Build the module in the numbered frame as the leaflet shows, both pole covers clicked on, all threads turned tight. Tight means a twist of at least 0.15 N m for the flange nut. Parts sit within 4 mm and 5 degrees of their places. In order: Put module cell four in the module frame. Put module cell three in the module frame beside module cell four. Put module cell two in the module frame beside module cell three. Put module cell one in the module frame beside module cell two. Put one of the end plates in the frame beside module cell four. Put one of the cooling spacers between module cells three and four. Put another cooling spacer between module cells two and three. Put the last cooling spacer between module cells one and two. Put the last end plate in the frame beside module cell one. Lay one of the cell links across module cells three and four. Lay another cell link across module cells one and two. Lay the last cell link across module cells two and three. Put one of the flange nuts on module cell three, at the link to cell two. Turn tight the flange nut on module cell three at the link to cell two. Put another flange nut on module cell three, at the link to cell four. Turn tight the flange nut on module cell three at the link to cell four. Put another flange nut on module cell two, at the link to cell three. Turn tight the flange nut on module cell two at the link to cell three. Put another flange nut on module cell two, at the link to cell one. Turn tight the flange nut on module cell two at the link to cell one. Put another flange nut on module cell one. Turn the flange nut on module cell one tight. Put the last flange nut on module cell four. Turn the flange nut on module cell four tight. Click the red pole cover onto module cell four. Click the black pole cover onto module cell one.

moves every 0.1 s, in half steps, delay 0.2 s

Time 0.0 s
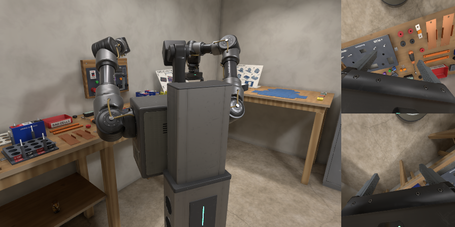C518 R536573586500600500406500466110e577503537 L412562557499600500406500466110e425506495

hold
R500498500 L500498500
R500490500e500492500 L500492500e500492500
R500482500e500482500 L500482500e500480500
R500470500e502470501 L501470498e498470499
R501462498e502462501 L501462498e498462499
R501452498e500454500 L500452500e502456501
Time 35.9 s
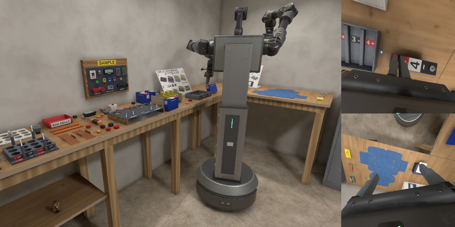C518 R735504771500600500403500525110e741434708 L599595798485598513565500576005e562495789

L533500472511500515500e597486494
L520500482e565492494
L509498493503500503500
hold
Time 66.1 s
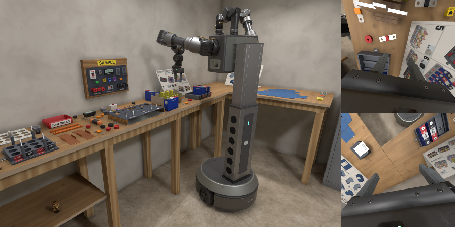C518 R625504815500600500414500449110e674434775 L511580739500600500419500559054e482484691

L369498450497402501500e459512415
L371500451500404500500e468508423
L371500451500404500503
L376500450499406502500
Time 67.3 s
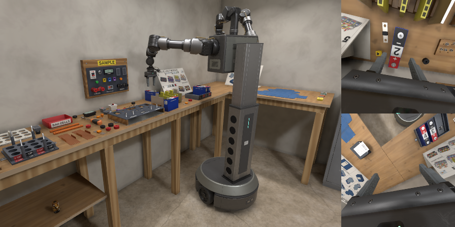C518 R625504815500600500414500449110e674433775 L455587717500600499432500426061e470494663

hold
hold
hold
hold
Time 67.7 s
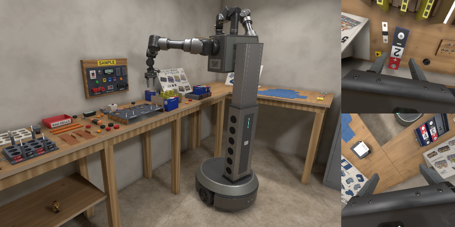C518 R625504815500600500414500449110e674433775 L455587716500600500433500426061e470494662

hold
hold
L503522503
L504546506
L504562506
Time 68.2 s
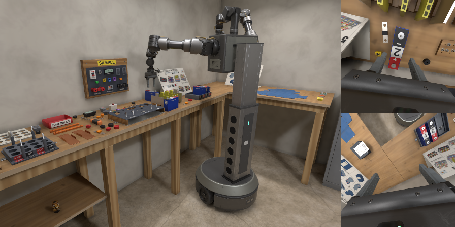C518 R625504815500600500414500449110e674433775 L455588717500600500432500426061e470495663

L500562504
L501556503
L500548500
L500530500500500500500
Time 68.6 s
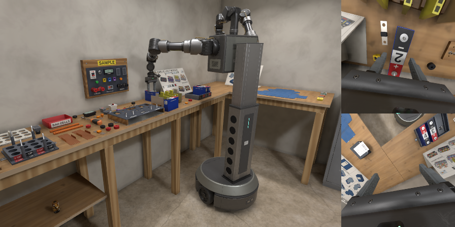C518 R625504815500600500414500449110e674433775 L455601718500600500432500426061e470501666

hold
hold
L502498501500500500460
L500498500500500500460
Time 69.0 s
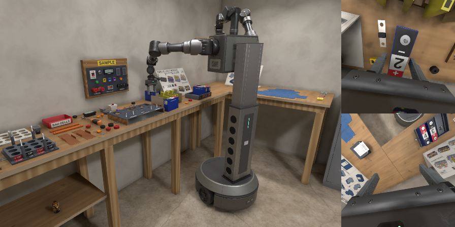C518 R625504815500600500414500449110e674433775 L455604718500600500432500426061e470504667

L500498500500500500460
L500500500500500500460
L502500501500500500490
L502500501500500500490
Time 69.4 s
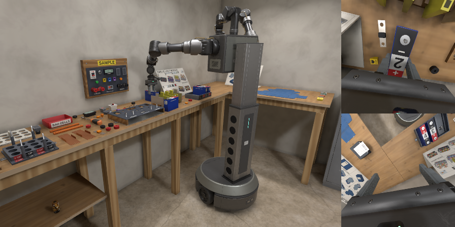C518 R625504815500600500414500449110e674433775 L455604718500600500432500426040e470504667

L502500501500500500490
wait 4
L502474501
L502444501e497460490
L499400502
L503362499
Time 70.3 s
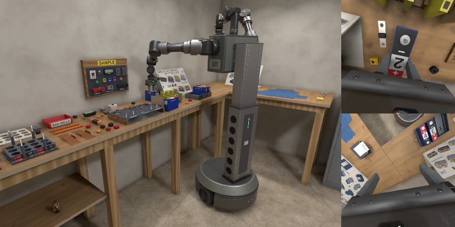C518 R624504816500600500414500449110e674433775 L455601718500600499432500426040e470502666

L511346500502506501500
L522348500502516501500e507414477
L552368499500538500500e512414481
L582392498500560500500e514422482
